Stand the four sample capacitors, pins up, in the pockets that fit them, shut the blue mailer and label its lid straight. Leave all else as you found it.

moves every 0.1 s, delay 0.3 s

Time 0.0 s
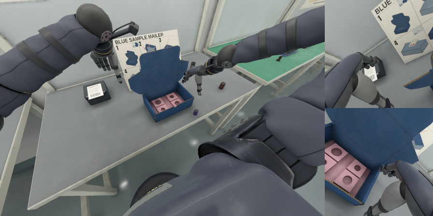C552 R540596359500600500445500584096t515488623i521606624m504606625r487607622l472604602e601501295 L452571353500600500555500416096t515512623i521394624m504394625r487393622l472396602e411545275

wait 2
Ri501500500r500489501l500498501
Ri502500500m501500500r500458494l502476507
Ri502500500m502500500r502437467l506446496
Rm502500500r503450448l507440468
Rl505462455
Rl501489465
Rl500500486
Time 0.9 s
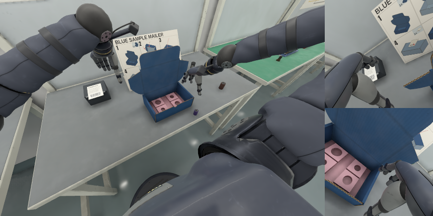C552 R540596359500600500445500584096t515488623i523605624m505606625r488561613l474576609e601501295 L452571353500600500555500416096t515512623i521394624m504394625r487393622l472396602e411545275

Rr500501495l500501494
R508500505e508507498
R520500512e518517494
R530500519e523524493
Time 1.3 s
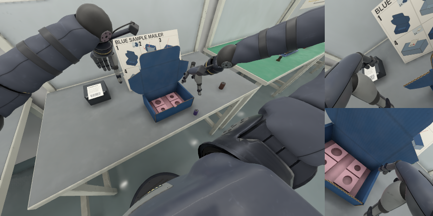C552 R540596359500600500445500584096t515488623i523606624m506606625r490539571l478538563e601501295 L452571353500600500555500416096t515512623i521394624m504394625r487393622l472396602e411545275

R535500523
R533500523
R526500518
R516500511
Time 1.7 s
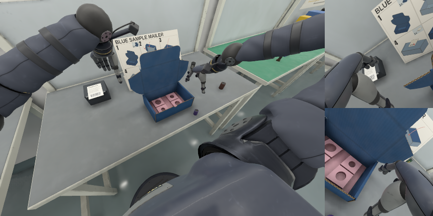C552 R548596364500600500445500584096t515488623i523606624m506606625r490540566l478539560e607507293 L452571353500600500555500416096t515512623i521394624m504394625r487393622l472396602e411545275

hold
hold
R500499499
R501499501
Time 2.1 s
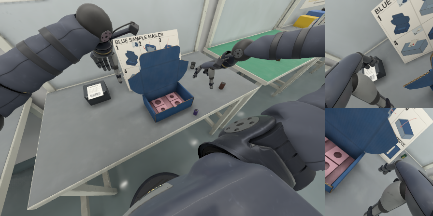C552 R559596371499600499445500584096t515488623i523606624m506606625r490540566l478539560e614516291 L452571353500600500555500416096t515512623i521394624m504394625r487393622l472396602e411545275

R503497507502499499500
R507494516505498498500
R512489527508497497500e506514505
R516485536510497496500e508522508
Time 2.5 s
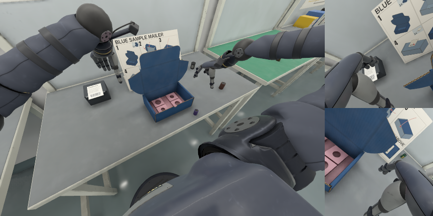C552 R559596372500600500445500584096t515488623i523606624m506606625r490540566l478539560e614516291 L452571353500600500555500416096t515512623i521394624m504394625r487393622l472396602e411545275

R521481544512496495500e508527510
R527479549513496494500e507531513
R532478551513497493500e505533516
R535478551513498492500e502535519
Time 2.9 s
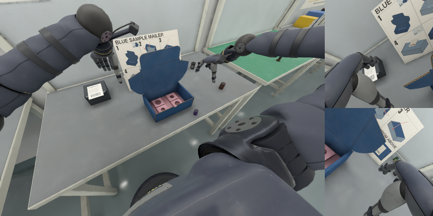C552 R564592383504599510442494581096t515488623i523606624m506606625r490540566l478539560e616522293 L452571353500600500555500416096t515512623i521394624m504394625r487393622l472396602e411545275

R537480549512499491500e498534522
R537484545510500491500e495534522
R535490540507500492500e491532525
R532494535505500493500e488529525
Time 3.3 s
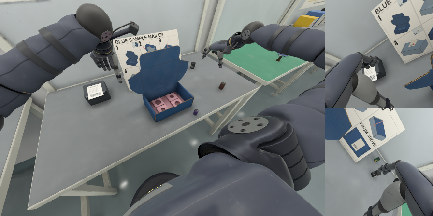C552 R578583404512595528437486576096t515488623i523606624m506606625r490540566l478539560e618536300 L452571353500600500555500416096t515512623i521394624m504394625r487393622l472396602e411545275

R527499529503500493500
R522503523501499494500
R516505519500499495500
R511506514499499496500
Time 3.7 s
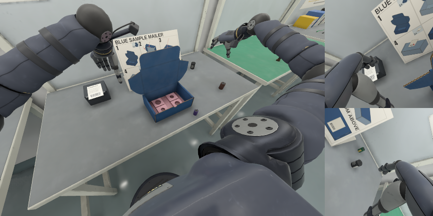C552 R593578422522590538435485574096t515488623i523606624m506606625r490540566l478539560e615550311 L452571353500600500555500416096t515512623i521394624m504394625r487393622l472396602e411545275

R506505510499499497500
R503503506
R501502502
hold
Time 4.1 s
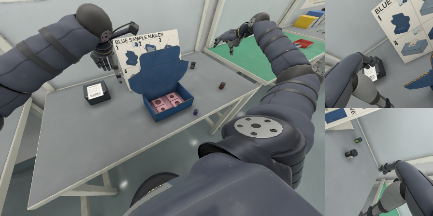C552 R601580430528588538433490573096t515488623i523606624m506606625r490540566l478539560e608557320 L452571353500600500555500416096t515512623i521394624m504394625r487393622l472396602e411545275

hold
R500499500
hold
R500498500e501496500 L500498499
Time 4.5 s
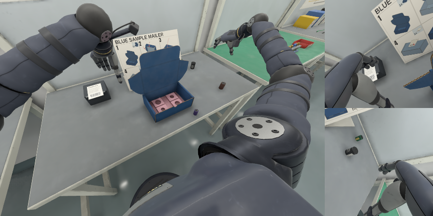C552 R602581432529588538432491573096t515488623i523606624m506606625r490540566l478539560e606558321 L452571353500600500555500416096t515512623i521394624m504394625r487393622l472396602e411545275

R500494500e500491500 L500493499e500494500
R500486499e500485500 L499487500e500487500
R499480499e499480501 L499480500e500480500
R499474499e499477501 L500474499e500475500
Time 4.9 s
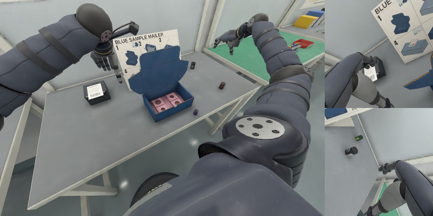C552 R602581432529588538432491573096t515488623i523606624m506606625r490540566l478539560e606558321 L452571353500600500555500416096t515512623i521394624m504394625r487393622l472396602e411545275

R500470500e498476503 L500470499e501473500
R500473500e498477502 L500474500e501475500
R500476500e499477501 L500476500e500477500
R500477500e500477500 L500477500e500478500
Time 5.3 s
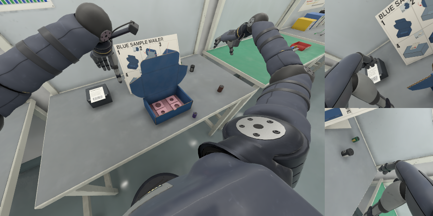C552 R602580432529588538432491573096t515488623i523606624m506606625r490540566l478539560e606558322 L452570353500600500555500416096t515512623i521394624m504394625r487393622l472396602e411545275

R500477500e500476500 L500477500e500477500
R500477499e500477500 L500478499e500477500
R500477499e500477500 L500477499e500477500
R500479500e500477500 L499479500e499478500
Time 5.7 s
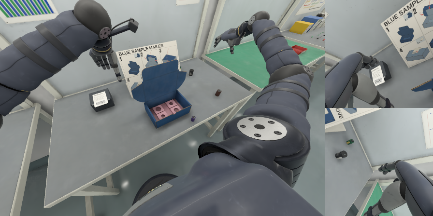C552 R602579432529588538432491573096t515488623i523606624m506606625r490540566l478539560e606558322 L452569353500600500555500416096t515512623i521394624m504394625r487393622l472396602e411544275

R500484500e501476499 L499484500e499481500
R500491500e501485499 L499491500e499490500
Re500495500 Le500496500
R499500500500499500500
